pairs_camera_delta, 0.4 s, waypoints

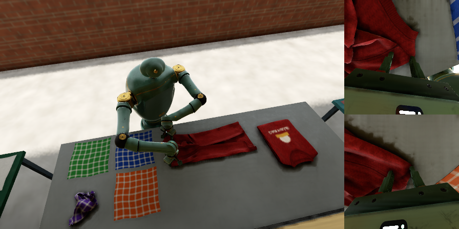R 0 336 1187, 4 63 78, -58 65 -49, 43. L -25 175 1311, 4 62 78, -80 -44 39, 44. Base. Camera 1955, -4 -62 -78

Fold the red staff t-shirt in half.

R: position x=-1 y=+2 z=+3 grip=-7 | L: position x=+0 y=+2 z=+2 grip=-7 | base forward=+0 left=+0 turn_left=+0.0
